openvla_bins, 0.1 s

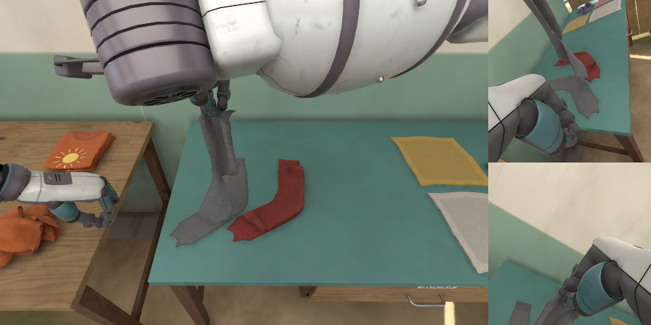R -56 -107 429, 6 42 91, 17 -90 40, 0, tips 20 48 154, 31 63 155, 6 61 154. L -319 130 537, 1 70 72, -82 42 -40, 0, tips 20 -51 152, 31 -65 154, 6 -64 154. Base. Head 0 46. Camera 1460, 0 -70 -72

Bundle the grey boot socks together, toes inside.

123 130 126 128 131 131 0 128 128 128 128 128 128 128 128 128 128 128 128 128 128 128 0 128 128 128 128 128 128 128 128 128 128 128 128 128 128
